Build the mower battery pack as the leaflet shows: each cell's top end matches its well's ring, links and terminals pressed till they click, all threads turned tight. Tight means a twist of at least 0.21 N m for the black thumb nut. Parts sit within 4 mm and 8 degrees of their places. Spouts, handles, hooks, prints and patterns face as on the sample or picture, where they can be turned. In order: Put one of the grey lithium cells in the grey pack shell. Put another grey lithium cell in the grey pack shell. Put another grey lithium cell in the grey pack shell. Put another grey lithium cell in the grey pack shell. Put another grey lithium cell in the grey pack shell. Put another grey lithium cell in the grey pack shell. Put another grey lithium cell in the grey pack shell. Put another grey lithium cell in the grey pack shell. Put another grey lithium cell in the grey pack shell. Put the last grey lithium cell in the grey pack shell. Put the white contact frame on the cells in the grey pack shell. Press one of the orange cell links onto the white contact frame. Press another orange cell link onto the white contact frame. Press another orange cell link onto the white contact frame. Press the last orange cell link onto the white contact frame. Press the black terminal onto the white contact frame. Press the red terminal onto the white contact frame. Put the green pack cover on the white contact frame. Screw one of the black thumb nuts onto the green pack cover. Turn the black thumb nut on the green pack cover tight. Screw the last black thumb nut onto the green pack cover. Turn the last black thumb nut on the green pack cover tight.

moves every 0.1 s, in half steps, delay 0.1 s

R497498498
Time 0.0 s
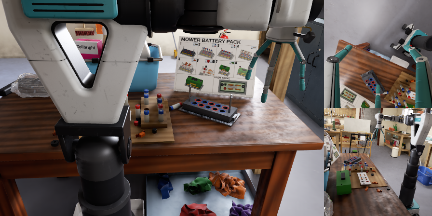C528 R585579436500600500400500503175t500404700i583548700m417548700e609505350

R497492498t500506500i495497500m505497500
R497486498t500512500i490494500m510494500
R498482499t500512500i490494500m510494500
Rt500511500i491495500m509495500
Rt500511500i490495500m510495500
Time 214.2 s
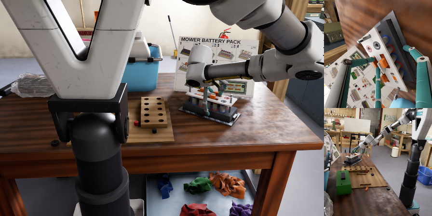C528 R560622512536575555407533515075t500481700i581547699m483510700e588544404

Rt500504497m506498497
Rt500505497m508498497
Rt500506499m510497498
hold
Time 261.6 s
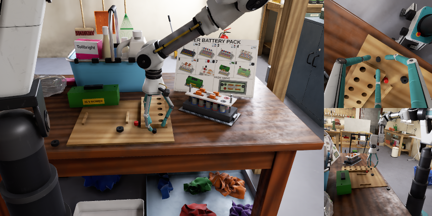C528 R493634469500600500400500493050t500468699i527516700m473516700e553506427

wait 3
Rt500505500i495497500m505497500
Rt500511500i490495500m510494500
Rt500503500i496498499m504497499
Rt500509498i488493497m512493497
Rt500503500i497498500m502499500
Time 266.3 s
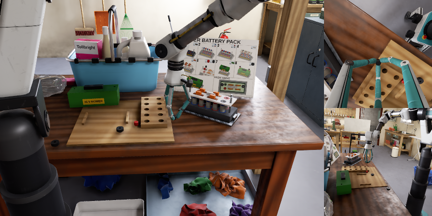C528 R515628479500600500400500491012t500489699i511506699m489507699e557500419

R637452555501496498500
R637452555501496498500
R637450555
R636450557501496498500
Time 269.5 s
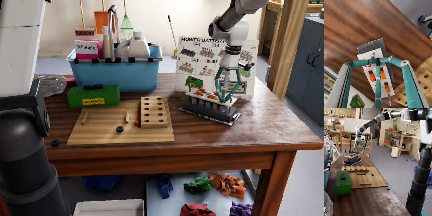C528 R567621500496600503401496486011t500489698i510506698m490507698e557499420

hold
R497520498
R495510497
R495502497
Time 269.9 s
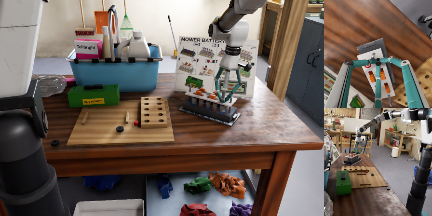C528 R567621500496600503401496486010t500490697i510506698m490507698e557499421

R495496497
hold
hold
hold
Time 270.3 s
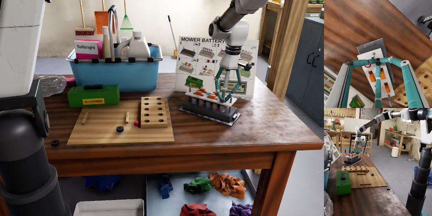C528 R567621500496600502401496486010t500490697i510506698m490507699e557499420

R497496498
hold
hold
hold
R498496496
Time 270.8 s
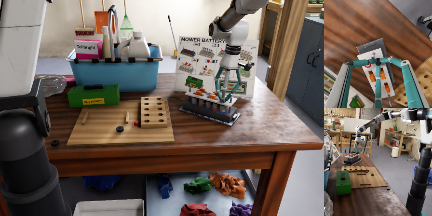C528 R567621500496600502401496486010t500489697i510506698m490507699e557499420

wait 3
Rt500533485i458476475m542475475
Rt500516494i478488491m521487491
R495498497t500499500i500500501m500500501
Ri501500500m499500500
Rt500499500i501501500m499501500
Rt500499499i501501499m499501499
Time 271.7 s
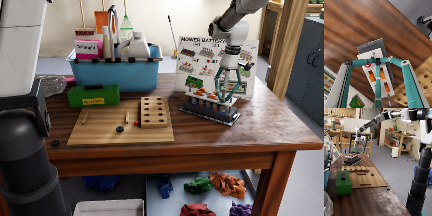C528 R566620500496600502401496486015t500486698i512507699m488507700e557499420

Rt500498499i502502499m498502499
Rt500497500i503502500m497502500
hold
R499486497i502501500m498501500
R499470497i502501500
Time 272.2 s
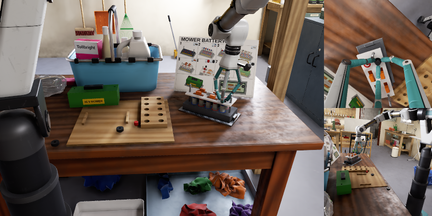C528 R566621500496600502401496486022t500483698i515509699m485510699e557499420

R482456494500506500500t500499501m499500500
R458450489500514500500t500498501m499500500
R420464483498526499500t500498501i501500501m498500501
R386488477498538499500t500498501
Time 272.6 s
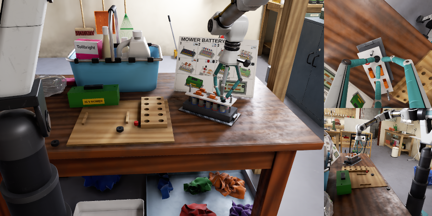C528 R564616500496600502401496488025t500482699i517510699m484510699e558497417

R358510472498548499500
R346524470498552499500
R340528468498554499500
R340528468497554501500
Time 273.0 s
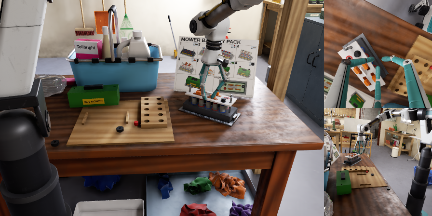C528 R545616496497600502401497512028t500480700i518510700m482510700e559496415

R339528470497554501500
R339528470497554501500
R340528468497554501500
R340528468498556499500
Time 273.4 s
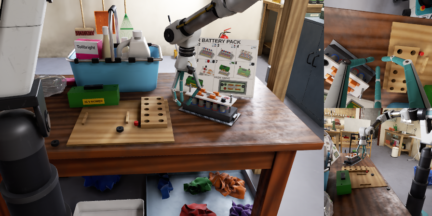C528 R519621492498600502408498540028t500480700i518510700m482510700e557500421

R340528468498556499500e462544564
R340528468498556499500e455550569
R350528472498554499500
R360528473497552501500
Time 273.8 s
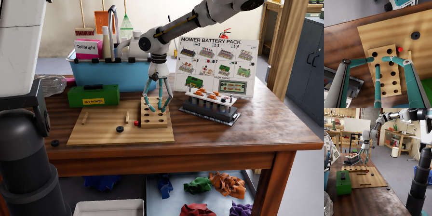C528 R494626487499600501425499566028t500480700i518510700m482510700e551507431

R390530477497540501500
R424530483
R459524490500512500500
R481516493
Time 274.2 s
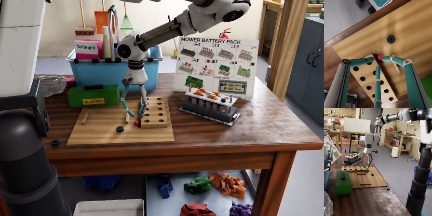C528 R474631484500600500442500582028t500480700i518510700m482510700e543516440

R493506496
hold
hold
hold
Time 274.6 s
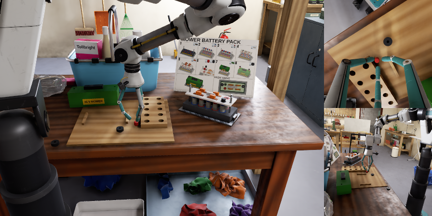C528 R472633483499600500444500583028t500480700i518510700m482510700e541518441

hold
R501508498
R501520498501498498500
R501530498
R499532497
R499522497
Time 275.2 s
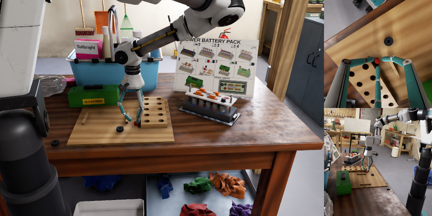C528 R472636484500600500444500583028t500480700i518510700m482510700e541519442

R499512497
hold
hold
hold
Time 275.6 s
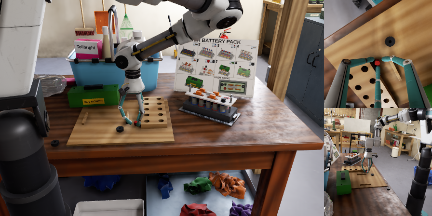C528 R472639484500600500443500582028t500480700i518510700m482510700e540520442

Rt500503500i497499500m503498500
Rt500505500i495497500m505497500
Rt500505500m505497500
Rt500505500i495497500m505497500
Rt500506500i495497500m505497500
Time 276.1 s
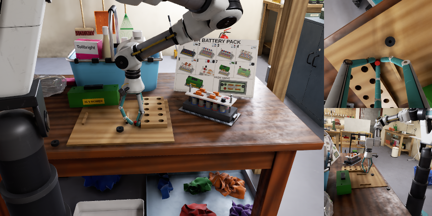C528 R472639484500600500443500582018t500484700i513508700m486508700e540521442

Rt500501500i495497500m501500500
Rt500504498i495497498m506497497
Rt500512495i487492494m516491493
Rt500516494i483490491m520488491
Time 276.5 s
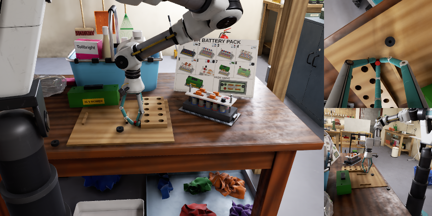C528 R472639484500600500443500582015t500486700i511506700m487507700e540520442

Rt500514495i483490492m518489492
Rm518488492
hold
hold
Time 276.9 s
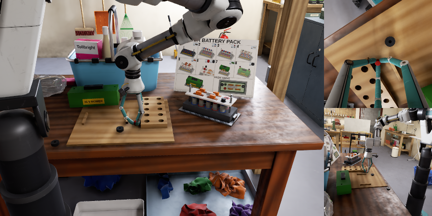C528 R472639484500600500443500582012t500487699i510506699m488507699e540521442

R499480497
R501460498
R521436503
R545422510
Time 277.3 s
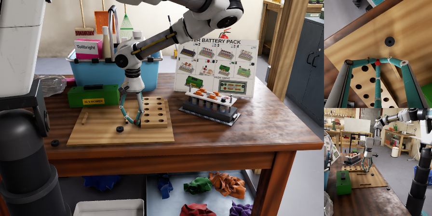C528 R472637483500600500443500582012t500487699i510506699m488507699e540520441

R587428519
R618442528
R640456534
R648462536
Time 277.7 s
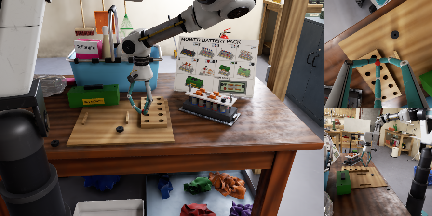C528 R484626486500600500443500582012t500487699i510506699m488507699e547511435

R651464536
R653464537
R653462537
R653462537
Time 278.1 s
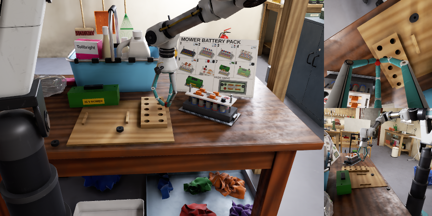C528 R508621492500600500443500582012t500487699i510506699m488507699e554503426

R653462537
R651464536
R650464537501500498500
R651464536
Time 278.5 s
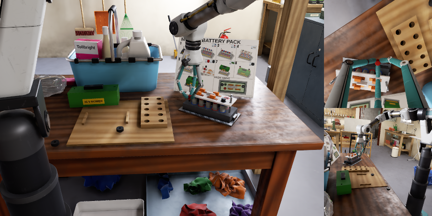C528 R533615499500600500443500582012t500487699i510506699m488507699e557499420

R653464537
R649470534
R630492532
R602518523
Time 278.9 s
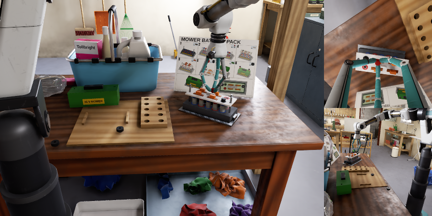C528 R558610505500600500443500582012t500487699i510506699m488507699e557498420

R565538513e479526543
R532542505
R509530501i483491493
R501514498
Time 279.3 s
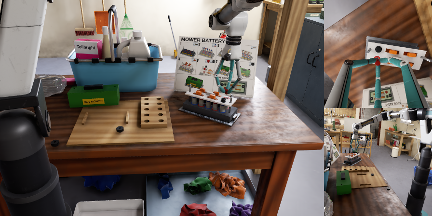C528 R571615508500600500443500582012t500487699i510506699m488507699e554501426

hold
hold
hold
hold
hold
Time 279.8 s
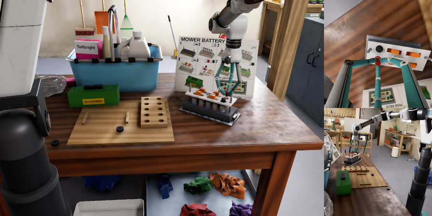C528 R572617509500600500443500582012t500487699i510506699m488507699e554502427

R497498494
R496500491
R496500491503500499500
hold
hold
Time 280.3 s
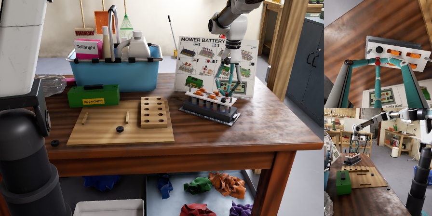C528 R571618508501600501443500582012t500487699i510506699m488507699e554502426

R499496495500500500500
hold
R498496496
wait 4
R498500496
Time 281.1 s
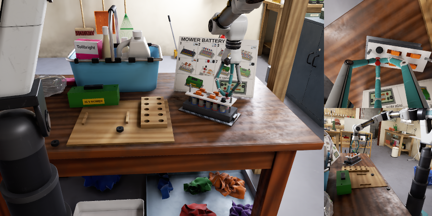C528 R571618508501600501443500582012t500487699i510506699m488507699e554502426

R498502496
R498506496
R498506496
R498508496
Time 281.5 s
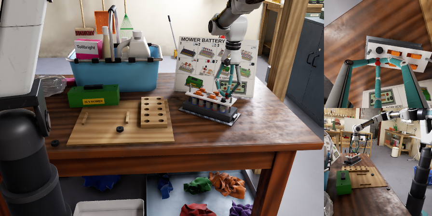C528 R571619508501600501443500582012t500487699i510506699m488507699e554502426

R499506497
R499504497t500513496i483490492m517488493
hold
hold
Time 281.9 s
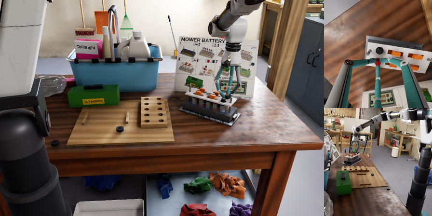C528 R571620508501600501443500582012t500487699i510506699m488507699e554502426

R498506496t500516495i480488491m522486491
R498514496t500524490i470482484m532481484
R498522496t500528488i466480481m536478481
R498528496t500531486i462478477m540476477
